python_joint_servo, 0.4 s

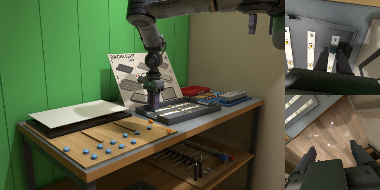R joints 150 20 -114 128 -52 43 -159, 319 -55 370, 0 0 -100, 0 -100 0, 94. L joints 85 46 -108 82 -68 0 56, 523 340 39, 0 0 -100, 94 35 0, 24. Torso joints 603. Base. Camera -516 736 342, 93 -31 -22, -31 -95 0
right.servo_j([2.609, 0.342, -1.986, 2.231, -0.912, 0.744, -2.775])
right.gripper.move(0.094)
left.servo_j([1.481, 0.810, -1.890, 1.431, -1.179, -0.006, 0.985])
left.gripper.move(0.024)
torso.move(0.603)
base.move(0.000, 0.000, 0.000)

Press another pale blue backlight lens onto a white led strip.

right.servo_j([2.609, 0.342, -1.986, 2.231, -0.911, 0.744, -2.775])
left.servo_j([1.516, 1.060, -1.866, 1.746, -1.236, -0.084, 1.032])
left.gripper.move(0.030)
